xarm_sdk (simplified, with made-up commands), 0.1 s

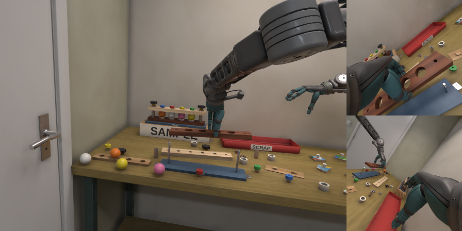R 355 -263 1097, 38 32 -87, 67 55 50, 96, tips 15 -12 123, 21 106 124, 4 106 125, -13 107 122. L 526 209 1012, -1 1 -100, -49 87 1, 48, tips 15 -15 124, 21 -77 125, 4 -77 125, -12 -77 122. Base. Camera 85 999 1263, 63 -75 -22, -76 -65 6
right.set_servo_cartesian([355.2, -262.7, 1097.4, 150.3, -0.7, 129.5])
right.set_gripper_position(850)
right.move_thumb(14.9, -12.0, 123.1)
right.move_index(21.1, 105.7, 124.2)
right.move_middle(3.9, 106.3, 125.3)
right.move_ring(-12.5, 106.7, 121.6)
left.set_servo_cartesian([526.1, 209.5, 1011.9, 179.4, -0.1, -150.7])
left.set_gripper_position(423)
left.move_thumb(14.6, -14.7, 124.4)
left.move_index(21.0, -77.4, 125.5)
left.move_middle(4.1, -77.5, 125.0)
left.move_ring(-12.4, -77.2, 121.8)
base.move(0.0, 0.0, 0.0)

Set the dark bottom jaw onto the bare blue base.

right.set_servo_cartesian([355.5, -262.8, 1097.5, 150.3, -0.6, 129.5])
left.set_servo_cartesian([523.0, 242.4, 1004.9, 179.2, -0.1, -150.7])
left.set_gripper_position(292)
left.move_thumb(17.2, -59.7, 108.4)
left.move_index(20.1, -50.5, 118.5)
left.move_middle(4.5, -62.7, 120.9)
left.move_ring(-12.5, -70.5, 120.8)
base.move(0.1, 0.1, 0.0)
